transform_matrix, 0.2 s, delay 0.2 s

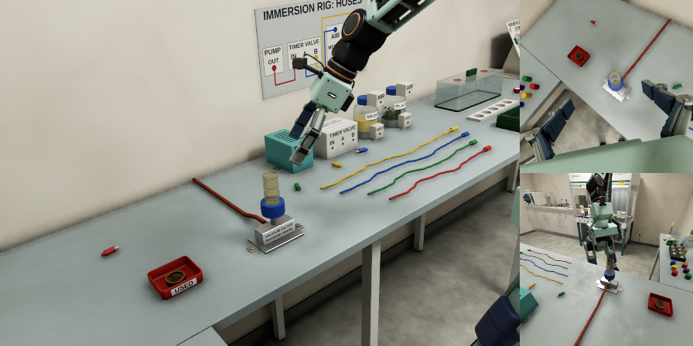R 534 -195 248, 54 1 -84, 0 -100 -1, 138. Base. Camera 528 673 607, 9 -90 -43, -99 -5 -10
matrix: 0.841 0.000 0.541 0.534 -0.003 -1.000 0.005 -0.195 0.541 -0.006 -0.841 0.248; gripper: 0.138
base: 0.000 0.000 0.000

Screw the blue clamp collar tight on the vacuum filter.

matrix: 0.831 0.004 0.556 0.532 0.002 -1.000 0.005 -0.194 0.556 -0.003 -0.831 0.248
